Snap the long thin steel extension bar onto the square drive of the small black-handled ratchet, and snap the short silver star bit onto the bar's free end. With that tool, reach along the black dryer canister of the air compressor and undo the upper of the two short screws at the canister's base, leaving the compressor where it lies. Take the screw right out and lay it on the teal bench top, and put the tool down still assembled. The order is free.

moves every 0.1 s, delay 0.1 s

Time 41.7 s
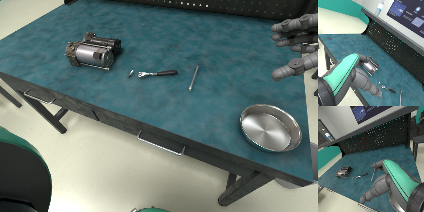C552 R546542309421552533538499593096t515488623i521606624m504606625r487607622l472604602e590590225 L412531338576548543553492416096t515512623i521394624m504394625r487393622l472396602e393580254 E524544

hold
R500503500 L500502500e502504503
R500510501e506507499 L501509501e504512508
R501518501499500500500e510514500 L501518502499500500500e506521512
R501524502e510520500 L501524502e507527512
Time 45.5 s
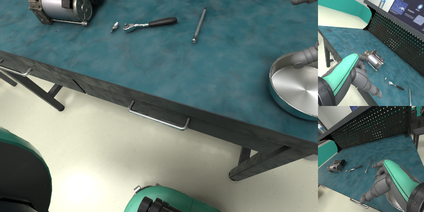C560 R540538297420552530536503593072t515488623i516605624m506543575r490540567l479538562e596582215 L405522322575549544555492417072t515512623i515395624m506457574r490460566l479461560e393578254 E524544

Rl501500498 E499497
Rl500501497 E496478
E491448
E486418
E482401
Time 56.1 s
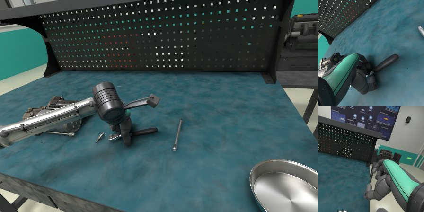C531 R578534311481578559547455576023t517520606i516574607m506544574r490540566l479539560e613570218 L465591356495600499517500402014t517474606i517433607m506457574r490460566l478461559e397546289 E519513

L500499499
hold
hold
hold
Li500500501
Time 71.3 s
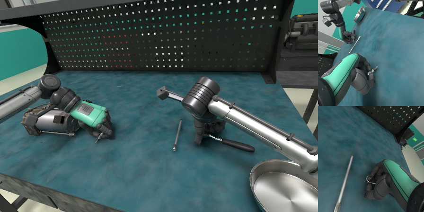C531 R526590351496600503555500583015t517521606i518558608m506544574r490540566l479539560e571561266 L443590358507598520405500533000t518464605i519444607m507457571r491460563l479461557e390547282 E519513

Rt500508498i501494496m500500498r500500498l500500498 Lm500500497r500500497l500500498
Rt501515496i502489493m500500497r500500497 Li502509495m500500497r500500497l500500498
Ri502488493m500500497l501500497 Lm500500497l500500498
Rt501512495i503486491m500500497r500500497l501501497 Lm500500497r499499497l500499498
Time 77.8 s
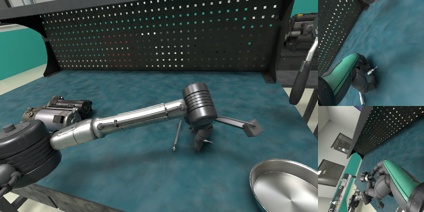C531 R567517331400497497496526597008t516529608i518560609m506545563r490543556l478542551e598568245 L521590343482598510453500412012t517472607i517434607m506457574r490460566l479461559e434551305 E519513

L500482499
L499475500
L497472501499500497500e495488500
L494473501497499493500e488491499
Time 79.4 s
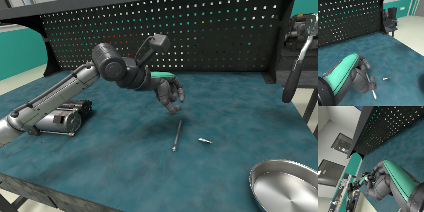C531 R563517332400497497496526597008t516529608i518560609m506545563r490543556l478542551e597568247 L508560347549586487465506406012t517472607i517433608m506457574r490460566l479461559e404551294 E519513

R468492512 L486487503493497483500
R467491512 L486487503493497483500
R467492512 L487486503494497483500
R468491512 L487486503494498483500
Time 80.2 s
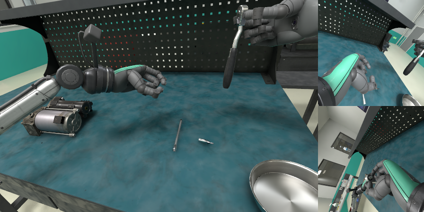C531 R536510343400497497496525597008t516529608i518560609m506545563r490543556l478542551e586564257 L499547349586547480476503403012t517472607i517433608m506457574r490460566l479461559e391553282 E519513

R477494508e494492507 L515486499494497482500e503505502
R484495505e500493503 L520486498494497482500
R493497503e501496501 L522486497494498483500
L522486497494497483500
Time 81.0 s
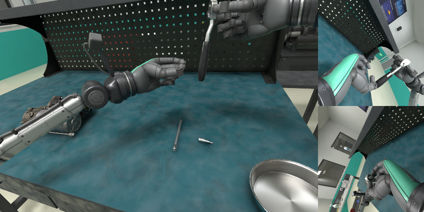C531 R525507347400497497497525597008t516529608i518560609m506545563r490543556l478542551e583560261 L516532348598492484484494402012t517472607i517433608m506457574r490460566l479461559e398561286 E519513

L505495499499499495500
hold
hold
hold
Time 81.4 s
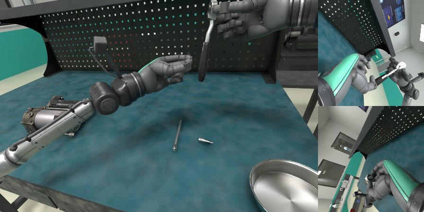C531 R525507347400497497497525597008t516529608i518560609m506545563r490543556l478542551e583560261 L518530348598486486485494401012t517472607i517433608m506457574r490460566l479461559e400564287 E519513

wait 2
Lt502499500i500499501
L500500499t520490502i499490508m500499512r500501503l500500501
Lt540472497i500458509m498479541r499497524l500501512
Lt546454485i502438498m498429549r495463552l494485536
Lt530444472i506442486m499397519r493410539l483444541
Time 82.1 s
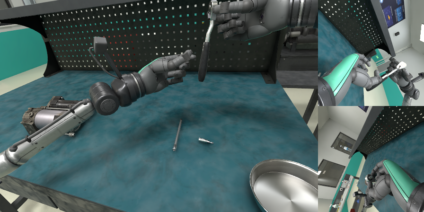C531 R525507347400497497497525597008t516529608i518560609m506545563r490543556l478542551e583560261 L518530348598486486485494401013t545457609i516408619m505450602r490461580l479462566e400564286 E519513

Lt501446467i509463480m500414492r494403510l480421517
Lt489465476i508484487l485431491
Lt490484489i505495496r500479488l493473488
Lt496498501i501512508m500505503r500497498l497493493
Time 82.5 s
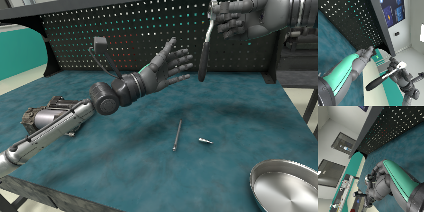C531 R525507347400497497497525597008t516529608i518560609m506545563r490543556l478542551e583560261 L518530348598486486485494401026t559397573i526359599m504352608r483362604l459382590e400564286 E519513

Lt502503503i498537514m501527512r501515508l500506504
Lt504506505i497549509m501549509r502537510l505520508
Lt503504503i498544497m501552499r503549503l509538506
Lt505504502i499525494m500535494r502540496l509541497
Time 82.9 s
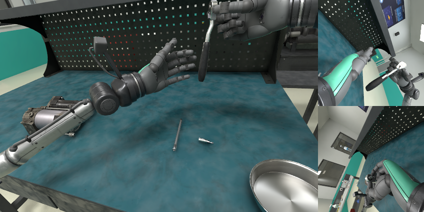C531 R525507347400497497497525597008t516529608i518560609m506545563r490543556l478542551e583560261 L518530348598486486485494401000t561401577i524401612m505390620r485388614l461396598e400564287 E519513

Lr501524491
Lt502502502i500504498m500506497
Ll501503498
L502499499500500501500
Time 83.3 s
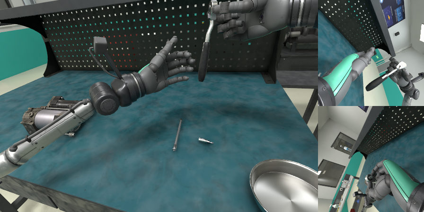C531 R525507347400497497497525597008t516529608i518560609m506545563r490543556l478542551e583560261 L518530348598486486485494401000t565404580i523419606m505415612r486421606l468431592e400564287 E519513

L505497498501500503500r500501500
L510494497502499506500
L516491495503498510500
L521489494504497512500
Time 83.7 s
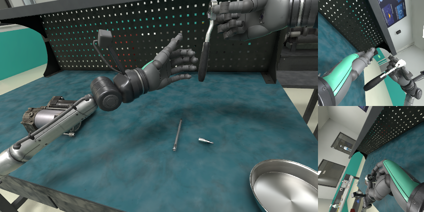C531 R525507347400497497497525597008t516529608i518560609m506545563r490543556l478542551e583560261 L522529347599495487487495401000t564404580i523419605m505416611r486422606l469431591e404564289 E519513

L523490493504497511500
L522493493503497509500
L520496494502498506500e517496511
L518499494
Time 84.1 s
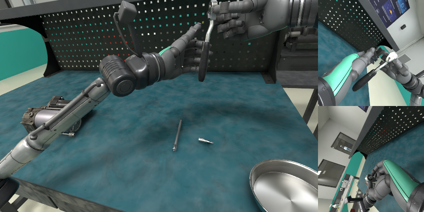C531 R525507347400497497497525597008t516529608i518560609m506545563r490543556l478542551e583560261 L532526345599509491491498400000t564404580i523419605m505416611r486422606l469431591e413563295 E519513

L514500494501500501500
L510500492
L505499490
L501500488
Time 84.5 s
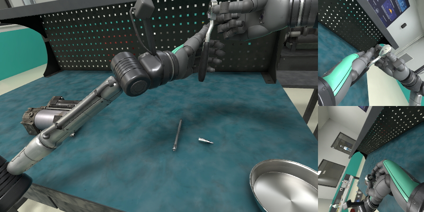C531 R525507347400497497497525597008t516529608i518560609m506545563r490543556l478542551e583560261 L536526342599510491491499400000t564404580i523419605m505416611r486422606l469431591e416564296 E519513

L498500488t499500500
L498499489t501501500
L499499492t501501500
L500499495t502502500
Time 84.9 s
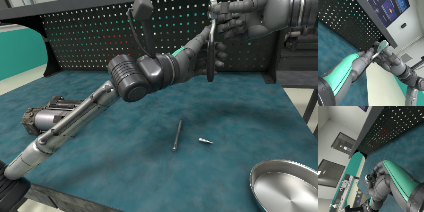C531 R525507347400497497497525597008t515529608i518560609m506545563r490543556l478542551e583560261 L535526338599510491491499400000t562403580i523419605m505416611r486422606l469431591e416565296 E519513

Lt503502500
hold
Lt502501501i499512493m500513493r501512493l501510494
Lt501501501i499513493m500514492r501514492l501511493
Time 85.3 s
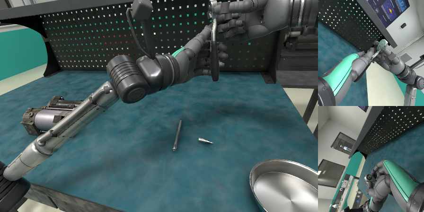C531 R525507347400497497497525597008t515529608i518560609m506545563r490543556l478542551e583560261 L535526337599510491491499400000t564404579i523419605m505416611r487422605l469431591e415565295 E519513

Li500512493m500514492r501513492l501510493
Li500511491m500512490r501511491l500499501
Li500509491m500511490r500510490
Li500508490m500509489r500508489
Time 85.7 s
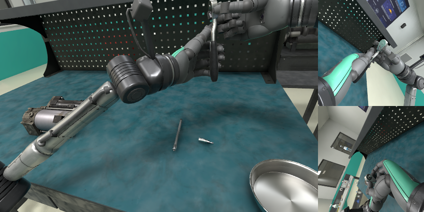C531 R525507347400497497497526597008t516529608i518560609m506545563r490543556l478542551e583560261 L535526337599510491491499400000t564404579i523436594m505435599r488439594l470440586e415565295 E519513

Li500507490m500507489r500498502
Li500501499m500506489r500496505
Li500499502m500507488
R499499500500500500500 Li500500499m500505493r500501499l500502498
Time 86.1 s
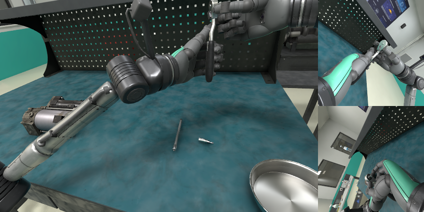C531 R525507347400497497497526597008t516529608i518560609m506545563r490543556l478542551e583560261 L535526337599509491491499400000t564404579i522442587m505444586r488440593l469438588e415565295 E519513

Li500501499m500500499
Li500502498m500501498l500503498
Li500502497m500501497r500503497l500503498
L501500498i500503496r500503496l501503497
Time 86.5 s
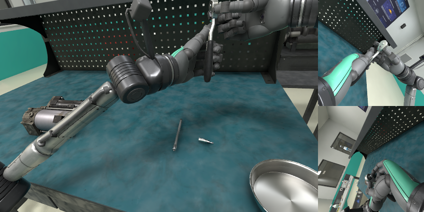C531 R525507347400497497497526597008t516529608i518560609m506545563r490543556l478542551e583560261 L535526337599509491491499400000t564403578i523443586m505446583r488442591l469440586e415565295 E519513

Li500503495m500502496r500504495l501504497
Rt498512490i504479486 Li500502496m500501496r500503495l501503497
Li500502496m500502495r500503496
Li500502496r500502496l500502498
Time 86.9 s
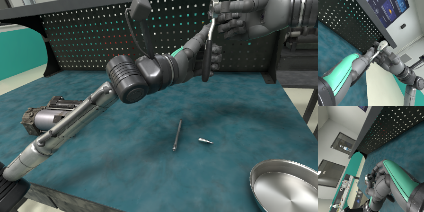C531 R525507347400497497497526597008t517529607i518560609m506545563r490543556l478542551e583560261 L535526337599509491491499400000t564403578i522446582m505448580r488446585l470445582e415565295 E519513

Ri503480487 Li500502496m500501495r500502496
L500499499500500500500i500502496m500501495r500502496l500502498
Li500502496r500502496
Li500501496m500501496r500502496l500502498
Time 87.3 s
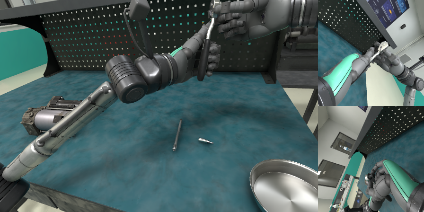C531 R525507347400497497497526596008t516530607i519560609m506545563r490543556l478542551e583560261 L535526337599508491491499400000t564403578i522448577m505450575r488449580l470447580e415566295 E519513

Li500501496m500501496r500502496
L502501498i500501496m500500496r500501496l500501498
Li500501498m500500499r500500499l500501499
R498499500 Li500498506m500497508r500498505
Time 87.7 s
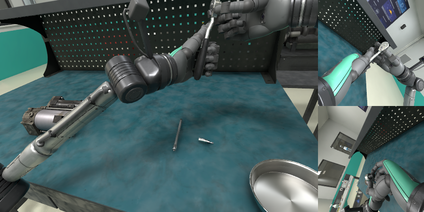C531 R525507347400497497497526596008t516530607i520560609m506545563r490543556l478542551e583560261 L535526338599508491491498400000t563403578i522449574m505450572r488451576l470448578e415566295 E519513

Li500495510m500494517r500495510l500500499
Rt500511491i503479486 Li500492513m500491520r500495510
Li500492510m500492513r500495508
Li500495506m500494507
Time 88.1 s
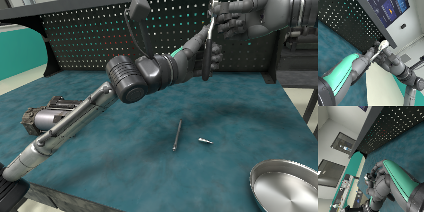C531 R525507347400497497497526597007t515530607i519560609m506545563r490543556l478542551e583560261 L535526337599508491491498400000t563403579i522444586m505444590r488446586l470448577e415566295 E519513

Lt502502501i500498502
hold
Lt503502501
L501500497500500501500
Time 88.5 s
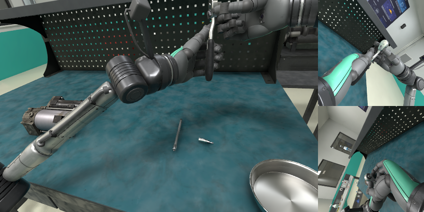C531 R525507347400497497497526597007t515530607i518560609m506545563r490543556l478542551e583560261 L535526337599509491491498400000t563404579i522440590m505440594r488444589l470448577e415566295 E519513

L502499496498500501500t503502502
L501498496495500501500
L500497496494500500500
Ri505479485 L500496495492500500500t499500500
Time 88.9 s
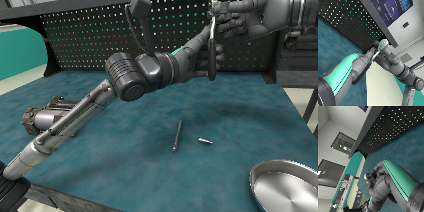C531 R525507347400497497497526597007t516530607i518560609m506545563r490543556l478542551e583560261 L535526336599509490491492401000t566406581i522440590m505440594r488444589l470448577e416565296 E519513

L499495495491500500500t497499500
L499494495491500500500t501500500
L499495495491500499500t500500499
L499496496492500499500
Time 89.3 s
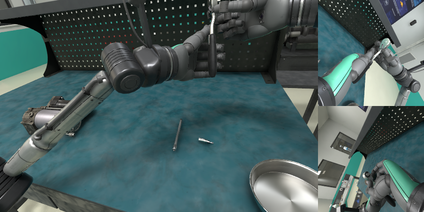C531 R525507347400497497497526597004t517532606i518557608m506545563r490543556l478542551e583560261 L535524334599507489491480402000t565405581i522440590m505440594r488444589l470448577e417564296 E519513

Rt500514492i505478487 L499497496493500500500
L499497497495500500500i500501499
hold
Ll500501500
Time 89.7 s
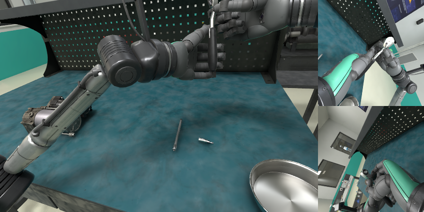C531 R525507347400497497497526597000t519534606i519553610m506545563r490543556l478542551e583560261 L534523333599505489491472405000t564404579i522441589m505440594r488444589l470448577e417563297 E519513

Rt498514490i505480483
Lt500500501
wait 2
Li500492508m500489509r500490508l500494507
Lt499500500i501474517m500479517r499480516l498480516
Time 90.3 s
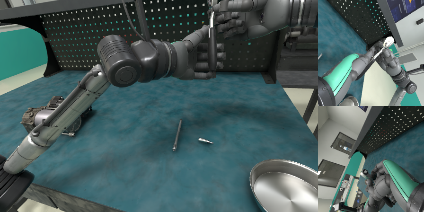C531 R525507347400497497497526597000t519534606i519553610m506545563r490543556l478542551e583560261 L534523333599505489491472405000t565404580i522441589m505440594r488444589l470449577e417563297 E519513

Li501478515m500479515r499480515l498478515
Li501486507m500485508l499485508
Rt498511492 Lr500494503l499496501
Lt501501501r500498501l500503499
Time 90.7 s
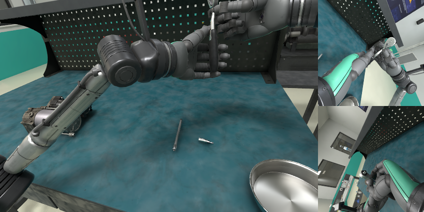C531 R525507347400497497497526597000t517536605i519552609m506545563r490543556l478542551e583560261 L534523333599505489491472405000t563403579i523419605m505417611r487423605l469428593e417563297 E519513

Lt502501501i500501500
Lt502502501l500503499
Ll500502499
hold
Ll500501499
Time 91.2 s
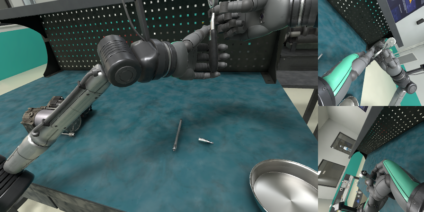C531 R525507347400497497497526597000t517535605i519552609m506545563r490543556l478542551e583560261 L534523333599505489491471405000t564404579i523420605m505416611r487422606l468431591e417563297 E519513

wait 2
L500500499500499500500t502502502
L500501499500498500500
L502502500501496499500
Rt499510493i505480482 L504502501502494498500
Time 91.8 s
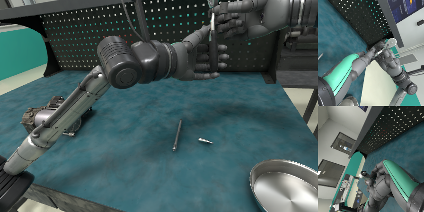C531 R525507347400497497497526597000t516536605i519552609m506545563r490543556l478542551e583560261 L534523333600504492493472404000t566405580i523420605m505416611r487422606l468432591e418564297 E519513

L505501501502492498500t499500501l500499500
L506501501502491497500
L506501502502490497500e512507501
L507501502502490497500t498500501e513507501
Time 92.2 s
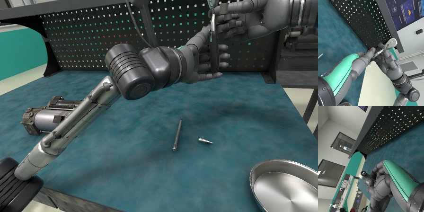C531 R525508347400497497497526597000t516536605i519552609m506545563r490543556l478542551e583560261 L536523335600500503503474403000t566405580i523420605m505416611r487422606l468431591e421567297 E519513

L507500502502491497500e515507501
L506500502502492497500t498499501e514507501
L505499501501495498500e511504502
L503496501500497499500
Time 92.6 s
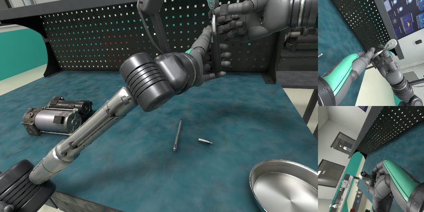C531 R525508347400497497497526597000t516536605i519552609m506545563r490543556l478542551e583560261 L538523337599495516514477404000t566404580i523420605m505416611r487422606l468431591e427570298 E519513

Rt500510495i505480483 L502495501
L502494501
L502494501
Ri505480482 L501495501t499501501l500501501
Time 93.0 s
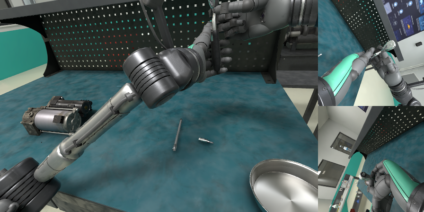C531 R525507347400497498497526597000t516535605i519552609m506545563r490543556l478542551e583559261 L539521338598495517516476404000t564404580i523420605m505416611r487422606l468431591e429569298 E519513

L501497500
hold
Lt500502500i500499500
Lt503503500
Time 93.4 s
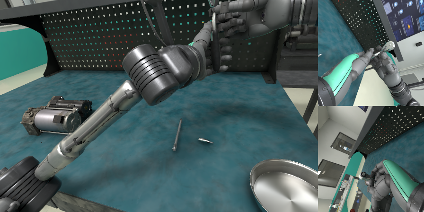C531 R525507347400497497497526597000t516535605i519552609m506545563r490543556l478542551e583559261 L539520338598495517516476404000t561403580i523420605m505416611r487422606l468432592e429569298 E519513

hold
Lt503503501l500500499
hold
Lt503502501
L501499499t505503502
Rt501510495i505480481 L501499499501500501500t504501501m500515492r501513492l502511493
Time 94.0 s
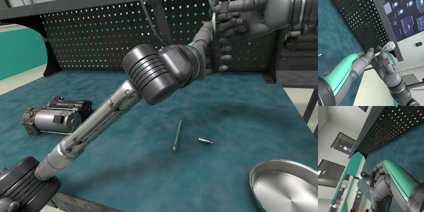C531 R525507347400497497497526597000t516535605i519552608m506545563r490543556l478542551e583559261 L539520338598494517515476404000t561404579i523420605m505416611r487422606l468432591e429569298 E519513

hold
Lm500514492r500513492l501504498
L501499499m500511490r500511490l499494504
Lm500510490r500510490
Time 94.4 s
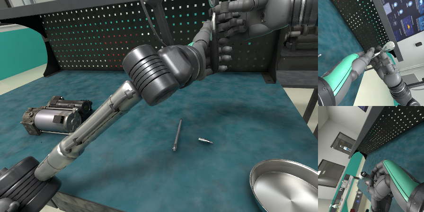C531 R525507347400497497497526597000t516535605i519552608m506545563r490543556l478542551e583559261 L539520338598495517516476404000t564404579i523419605m505431603r488436597l470440586e429569298 E519513

Lm500509489r500508489
Lm500507489r500500501
Lm500507489
Lm500507488
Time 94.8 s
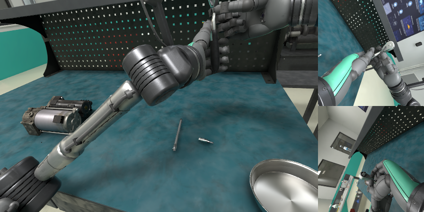C531 R525507347400497497497526597000t516535605i519552608m506545563r490543556l478542551e583559261 L539520338598495517516477404000t564404579i523419605m505443588r487444589l469434590e429569298 E519513

Lm500507488
Li500506496m500500499r500501498l501504497
Li500508495m500500499r500502498
Li500508495m500500498r500503497l501504497
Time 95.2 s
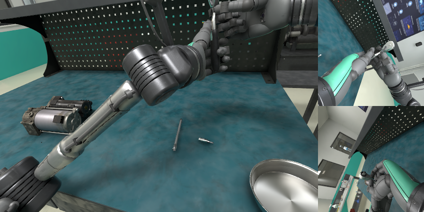C531 R525507347400498497497526597000t516535605i519552608m506545563r490543556l478542551e583559261 L539520338598495517516477404000t564404579i523424602m505447580r488443591l469437587e429569298 E519513

Li500507496m500501497r500503496l500504497
Li500508495m500501496r500503495l500504497
Li500507495m500501496r500503495l500504497
Li500506496r500503496l501503498
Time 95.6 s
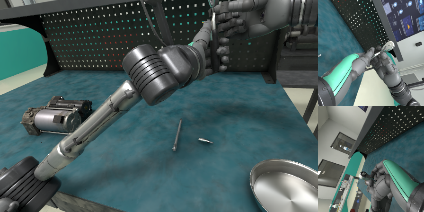C531 R525507347400497497497526597000t516535605i519552608m506545563r490543556l478542551e583559261 L539520338598495517516477404000t564404579i523432596m505448577r488446586l469441584e429569298 E519513

Li500504497m500501496r500502496
Li500504496m500501496r500502496l500502498
Li500504496m500501496r500502496
Rt500510496i505479480 Li500504496m500501496r500502496l500502498
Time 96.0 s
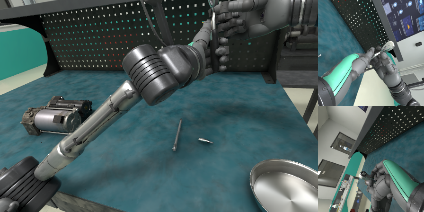C531 R525507347400497498497526597000t516535605i519552608m506545563r490543556l478542551e583559261 L539520338598495517516477404000t564404579i523438592m505450574r488449581l470444582e429569298 E519513

Rt500505498i504483485 Li500503496m500500496r500502496
Rt499501500i503486488m500500499 Li500503496m500500496r500501496l500502498
Rt499499500i502489491 Li500503496m500500496r500501496
Rt500498500i502492493 Li500503496m500500496r500501496
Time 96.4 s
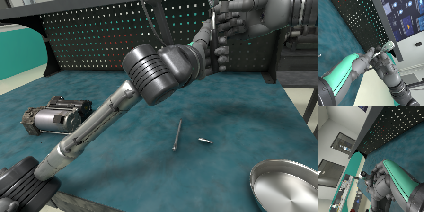C531 R525507347400497498497526597000t517534606i519552608m506545562r490543556l478542551e583559261 L538520338598495517516477404000t564404579i523442587m505451571r488451576l470446580e429569298 E519513

Rt499497500i501493495 Li500503496m500500496r500501496l501501498
Rt500498500i501495496m500500501 Li499502496m500500496r500501496l501501498
Ri501497498r500499501l500500501 Li500502496m500500496
Rm500500503r500499502 Li500502496m500500496r500501496l500501498
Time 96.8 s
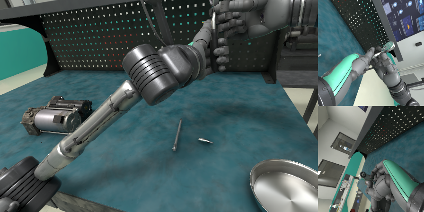C531 R525507347400497497497526597002t517530606i520550607m506545562r490543556l478542551e583560261 L539520338598495517516477404000t564404579i522446582m505453568r488453572l471447578e429569298 E519513

Ri500499499m500499503l501499502 Li500502496m500500496l500501498
Rm500500501l500499501 Li500502496r500500497
Ri500499500m500500498r500501499l500500499 Li500502496m500499496r500500497l500501498
R499499499t500499500i500501500m500500498 Li500502496m500499496r500500497l500501498
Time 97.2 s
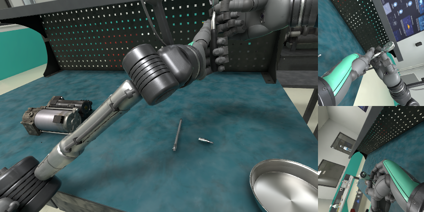C531 R525507347400497497497526597003t517530606i520551607m506544565r490542558l478541552e583560261 L539520338598495517516477404000t564404579i522448579m505454566r488454569l471448576e429569299 E519513

Rt500498500i500502500m500500498 Li500501496r500500497
Rt500497500i500502500r500500499 Li500501496m500499496r500500497l500501498
Rt499497500i500503500 Li500501496r500500497
Rt499491501i499513501m500499504r500499502l500500502 Li500501496m500499496r500500497l500501498
